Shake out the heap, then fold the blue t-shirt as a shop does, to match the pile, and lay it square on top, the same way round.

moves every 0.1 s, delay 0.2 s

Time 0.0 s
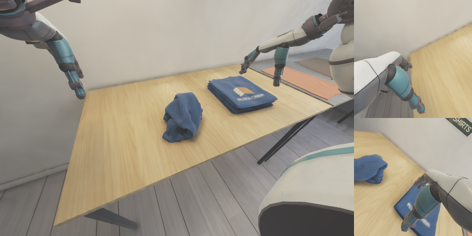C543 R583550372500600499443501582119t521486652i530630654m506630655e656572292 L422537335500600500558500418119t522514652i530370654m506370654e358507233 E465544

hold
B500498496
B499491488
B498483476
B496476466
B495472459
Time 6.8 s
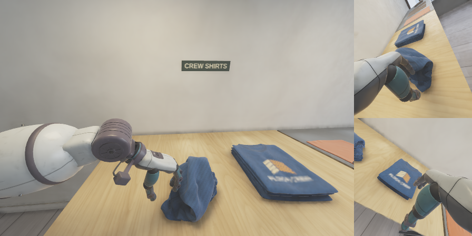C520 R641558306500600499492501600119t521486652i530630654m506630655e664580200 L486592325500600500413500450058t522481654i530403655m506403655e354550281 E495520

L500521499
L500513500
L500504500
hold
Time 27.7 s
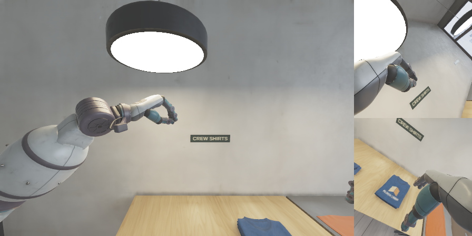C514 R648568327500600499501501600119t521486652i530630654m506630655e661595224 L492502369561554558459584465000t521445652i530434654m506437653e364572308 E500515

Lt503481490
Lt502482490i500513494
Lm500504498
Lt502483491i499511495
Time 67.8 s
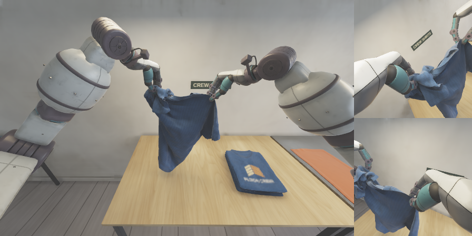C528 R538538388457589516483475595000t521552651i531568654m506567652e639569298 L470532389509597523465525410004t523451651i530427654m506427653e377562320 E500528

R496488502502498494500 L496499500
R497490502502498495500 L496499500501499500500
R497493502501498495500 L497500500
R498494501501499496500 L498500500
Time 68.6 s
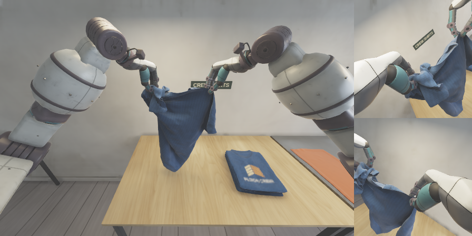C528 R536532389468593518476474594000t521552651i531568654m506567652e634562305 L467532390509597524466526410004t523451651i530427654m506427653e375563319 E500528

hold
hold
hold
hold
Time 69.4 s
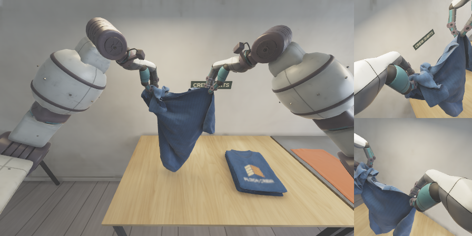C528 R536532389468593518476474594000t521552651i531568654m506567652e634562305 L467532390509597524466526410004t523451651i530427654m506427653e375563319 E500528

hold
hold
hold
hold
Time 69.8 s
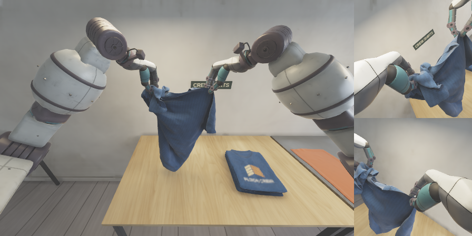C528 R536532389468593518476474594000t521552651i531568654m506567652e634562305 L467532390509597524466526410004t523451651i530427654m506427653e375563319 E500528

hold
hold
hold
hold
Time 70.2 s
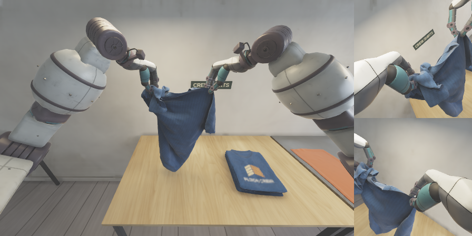C528 R536532389468593518476474594000t521552651i531568654m506567652e634562305 L467532390509597524466526410004t523451651i530427654m506427653e375563319 E500528

hold
hold
hold
hold
hold
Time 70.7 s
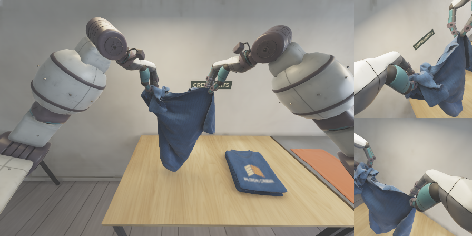C528 R536532389468593518476474594000t521552651i531568654m506567652e634562305 L467532390509597524466526410004t523451651i530427654m506427653e375563319 E500528

hold
hold
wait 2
L506508500
L513517499500501500500
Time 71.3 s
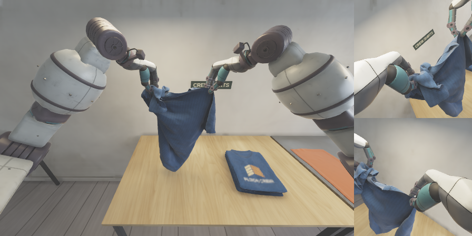C528 R536532389468593518476474594000t521552651i531568654m506567652e634562305 L467532390509597524466526410004t523451651i530427654m506427653e375563319 E500528

L516522500500502500500
L515521500500502500500
L515520499500502500500
L515520499500502500500
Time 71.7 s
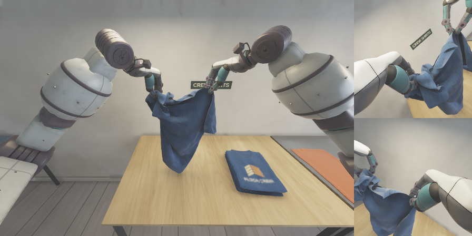C528 R536532389468593518476474594000t521552651i531568654m506567652e634562305 L474541389509597524464525410004t523451651i530427654m506427653e377568319 E500528

L515520500500502500500
L515521500500502499500
L515521500500502499500
L515521499501502500500
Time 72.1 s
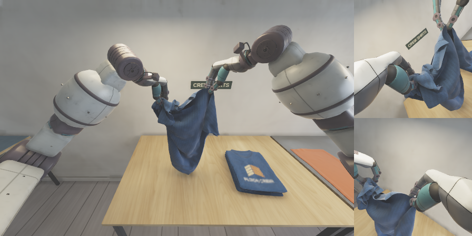C528 R537532389468593518476474594000t521552651i531568654m506567652e634562305 L481550390511597523461526411004t523451651i530427654m506427653e380573319 E500528

L514520499501502500500
L513519500500502500500
L509512500t500488495i500511496m500503498
Ri498483493 Lt499501500i500502499m500498500
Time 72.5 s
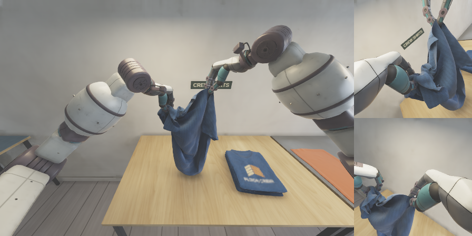C528 R537532389468593518476474594000t521552651i531568654m506567652e634562305 L487559389511597523459526413004t523451651i530427654m506427653e382579319 E500528

Lt498510502i500496501m500495501
Lt498512502i500495501m500495501
Lt498511502i500495501
Lt499505500
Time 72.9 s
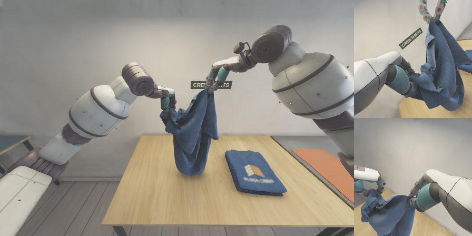C528 R536532389468593518476474594000t521552651i531568655m506567652e634562305 L487559389511597523459526413018t521461653i530423655m506422654e383579319 E500528

Lt500501500i500499500
hold
Lt500503500i500497500m500496500
Lt500504500i500496500
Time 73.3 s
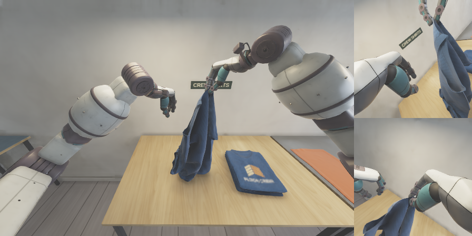C528 R537532389468593518476474594000t521552651i531568655m506567652e634562305 L487559389511597523459526413022t521463653i530421655m506421654e383579319 E500528

Lm500496500
hold
hold
Li500499500
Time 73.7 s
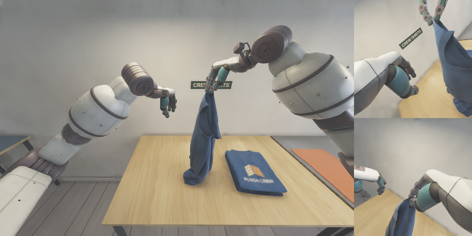C528 R537532389468593518476474594000t521552651i531568655m506567652e634562305 L487559389511597523459526413030t521467653i530417655m506417654e383579319 E500528

Lt501504500i500496500m500496500
Lt501505500i500495500m500495500
hold
hold
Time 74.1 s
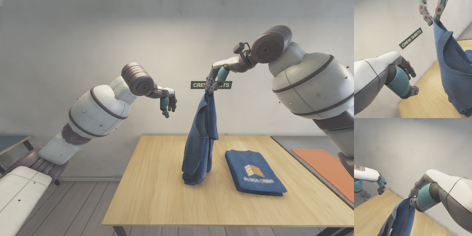C528 R537532389468593518476474594000t521552651i531568655m506567652e634562305 L487559389511597523459526413036t521470653i530414655m506414654e383579319 E500528

Lt500501500
hold
Lt500504500i500496500m500496500
Lt500505500i500495500m500495500
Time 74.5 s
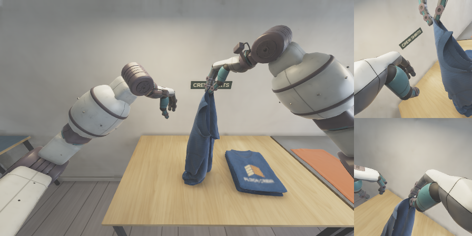C528 R537532389468593518476474594000t521552651i531568655m506567652e634562305 L487559389511597523459526413040t522472653i530412655m506412654e383579319 E500528

hold
hold
hold
hold
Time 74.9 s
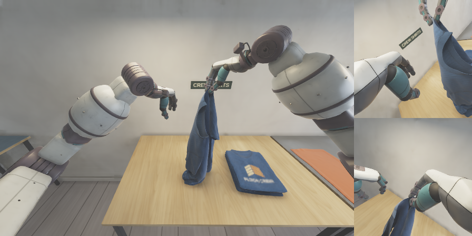C528 R537532389468593518476474594000t521552651i531568655m506567652e634562305 L487559389511597523459526413049t521477653i530407655m506407654e383579319 E500528

Lt500504500i500496500m500496500
Lt500506500i500494500m500495500
Lt500505500
hold
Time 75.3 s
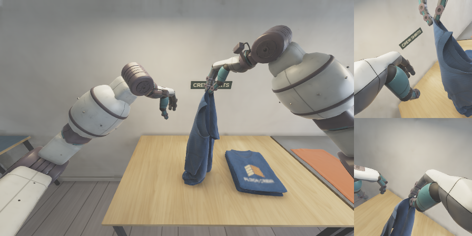C528 R537532389468593518476474594000t521552651i531568655m506567652e634562305 L487559389511597523459526413056t521480653i530404655m506404655e383579319 E500528

hold
L498501499500500499500
L489502497498502496500e486504490
L480504495496505492500e477508481
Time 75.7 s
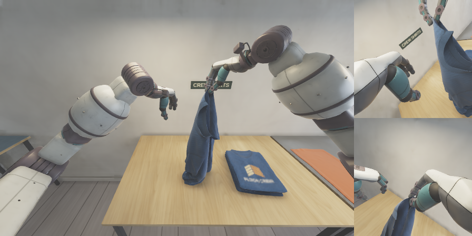C528 R536532389468593518476474594000t521552651i531568655m506567652e634562305 L486559389512597523459526413060t521482653i530402655m506402655e382580319 E500528

L474505493495505490500
L473505493494505490500
L475505493494506490500
L476505493494506490500
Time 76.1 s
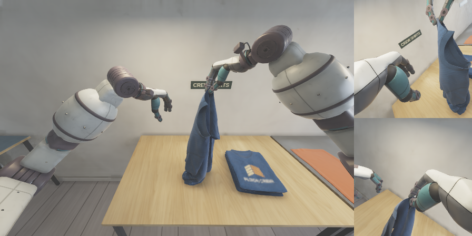C528 R537532389468593518476474594000t521552651i531568655m506567652e634562305 L478561386525596516456526414060t521482653i530402655m506402655e372584310 E500528

L476506494494505490500
L476506494495505490500
L475506493495505490500
L476505494495504490500
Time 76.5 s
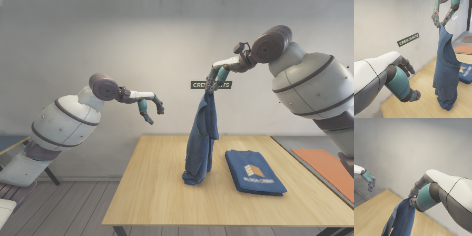C528 R537532389468593518476474594000t521552651i531568655m506567652e634562305 L467563382542591504452526416060t521482653i530402655m506402655e363589299 E500528

L486503497496503494500
L496501499
hold
hold
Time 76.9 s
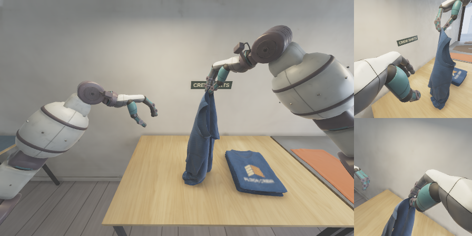C528 R537532389468593518476474594000t521552651i531568655m506567652e634562305 L462564381549587499451526417060t521482653i530402655m506402655e360592293 E500528

hold
hold
hold
L499500500
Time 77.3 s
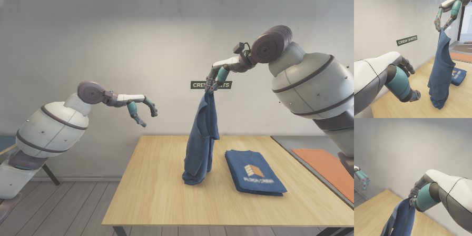C528 R537532389468593518476474594000t521552651i531568655m506567652e634562305 L462564381548588499451526417060t521482653i530402655m506402655e360592293 E500528

hold
L500500500
hold
hold
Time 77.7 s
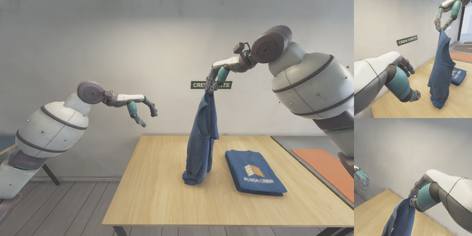C528 R536532389468593518476474594000t521552651i531568655m506567652e634562305 L462564381548588499451526417060t521482653i530402655m506402655e360592293 E500528

hold
hold
hold
hold
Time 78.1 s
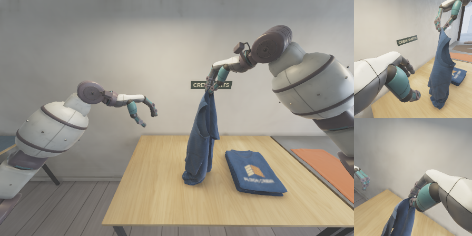C528 R537532389468593518476474594000t521552651i531568655m506567652e634562305 L462564381548588499451526417060t521482653i530402655m506402655e360592293 E500528

hold
hold
hold
hold
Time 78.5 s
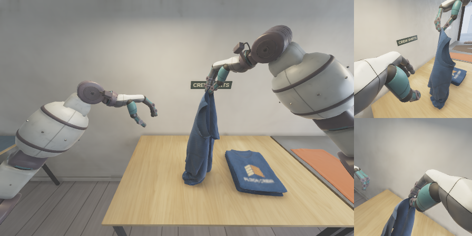C528 R537532389468593518476474594000t521552651i531568655m506567652e634562305 L462564381548588499451526417060t521482653i530402655m506402655e360592293 E500528

hold
hold
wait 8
L507504491504500504500i500501500
L515508482507500509500t500499500m500501500
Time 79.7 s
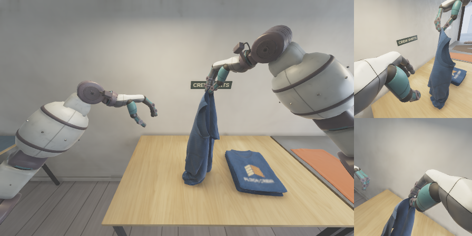C528 R537532389468593518476474594000t521552651i531568655m506567652e634562305 L462564381548588500451526417060t521482653i530402655m506402655e360592293 E500528

L519510478508501511500
L520510479509501511500
L520511480509501510500i500501500
L519511481508501510500t500499500
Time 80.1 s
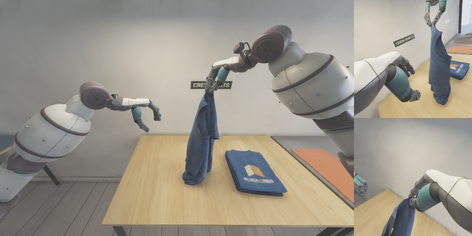C528 R537532389468593518476474594000t521552651i531568655m506567652e634562305 L468569373535593510447528420059t521481653i530402655m506403655e359591293 E500528

L519511482508501511500m500501500
L520511483508501511500
L521511483508501510500i500501500
L521511484508501510500
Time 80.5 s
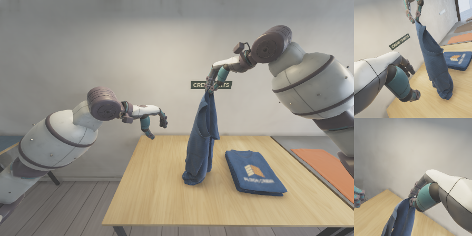C528 R536532389468593518476474594000t521552651i531568655m506567652e634562305 L477574365518596523441529425057t521481653i530403655m506403655e362591296 E500528

L520511485508500511500t500499500m500501500
L520511486508500511500i500501500
L521511487508501510500t500496500i500503500m500501500
L521512487508501510500t500499500i500501500m500501500
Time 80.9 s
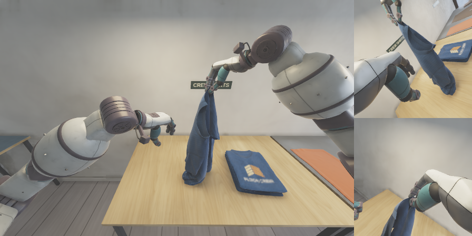C528 R537532389468593518476474594000t521552651i531568655m506567652e634562305 L485579360504594533436528428056t522480653i530404655m506404655e368592302 E500528

L521512488508501511500
L521512489508501511500t499500500i500500499m500501500
L521513490508501511500t499500500
L521513491508501511500t500500499i500501500
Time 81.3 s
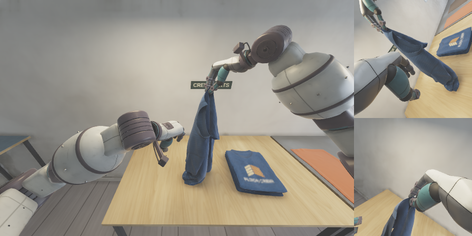C528 R537532389469593518476474594000t521552651i531568655m506567652e634562305 L493584355490589545431526433054t521479653i530405655m506405654e378594309 E500528

L522512493508500510500t500499500
L522513494508500510500m500501500
L521513494508501511500t500497500i500501500
L521513495509501511500t501494499i500503499m500503499e526497515
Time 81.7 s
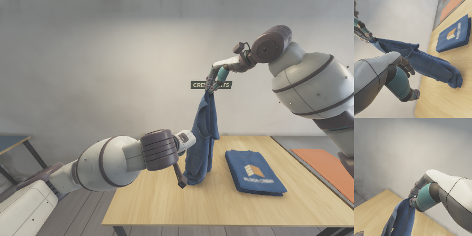C528 R536532389469593518476474594000t521552651i531568655m506567652e634562305 L503590352475579557426523436052t521478653i530406655m506406654e390595317 E500528

L520513497509501511500t500499500i500501500m500501500
L520513498508501511500
L521514499508501510500
L522515500508501510500
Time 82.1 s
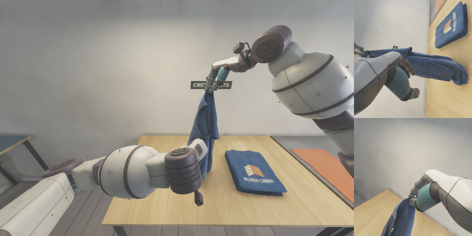C528 R537532389469593518476474594000t521552651i531568655m506567652e634562305 L510595352465567566422519440048t521476653i530407655m506407654e402595323 E500528

L522514500508501510500i500501500m500501500
L522514500508501510500t500499500e530495512
L523514500508501511500t500497500i500503500e530494512
L523515501508501511500t500499500i500501500m500501500e531496509
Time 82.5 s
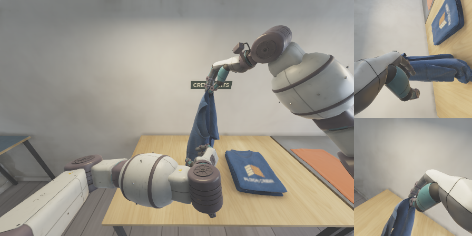C528 R537532389469593518476474594000t521552651i531568655m506567652e634562305 L520600352457552573419514443049t521476653i530408655m506408654e415594327 E500528

L524514501508500510500t500497500i500502500m500501500e531496507
L524515501508501510500t501500500i499500500e531497506
L524515502508501510500t501500500i499500500e530497506
L524516503508501510500t500501500i500501500m500501500e530499504
